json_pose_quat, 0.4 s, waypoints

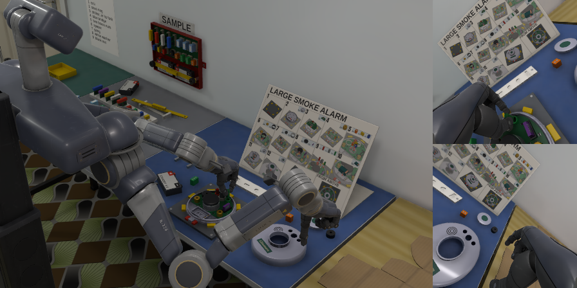R 428 -538 111, 0 0 -100, 100 -1 0, 48, tips 15 3 125, 15 90 126, 6 43 74, -10 40 66, -21 39 60. L 459 -214 64, 7 0 -100, -100 1 -7, 0, tips 15 -36 124, 16 -57 126, 7 -44 65, -10 -42 57, -22 -41 52. Base. Camera -545 -1124 1070, 61 59 -53, 69 -73 -1
{"right": {"position": [0.428, -0.538, 0.111], "rotation": [0.001, -0.709, -0.705, 0.000], "gripper": 0.048, "thumb": [0.015, 0.003, 0.125], "index": [0.015, 0.090, 0.126], "middle": [0.006, 0.043, 0.074], "ring": [-0.010, 0.040, 0.066], "little": [-0.021, 0.039, 0.060]}, "left": {"position": [0.459, -0.214, 0.064], "rotation": [0.025, -0.704, 0.710, -0.027], "gripper": 0.000, "thumb": [0.015, -0.036, 0.124], "index": [0.016, -0.057, 0.126], "middle": [0.007, -0.044, 0.065], "ring": [-0.010, -0.042, 0.057], "little": [-0.022, -0.041, 0.052]}, "base": [0.000, 0.000, 0.000]}

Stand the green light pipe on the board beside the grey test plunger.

{"right": {"rotation": [0.001, -0.709, -0.705, 0.001], "thumb": [0.015, 0.003, 0.124], "index": [0.015, 0.090, 0.125], "ring": [-0.010, 0.041, 0.066]}, "left": {"position": [0.458, -0.214, 0.060], "rotation": [0.025, -0.703, 0.710, -0.026], "thumb": [0.016, -0.043, 0.122], "index": [0.017, -0.050, 0.123], "ring": [-0.010, -0.043, 0.057], "little": [-0.021, -0.041, 0.052]}}
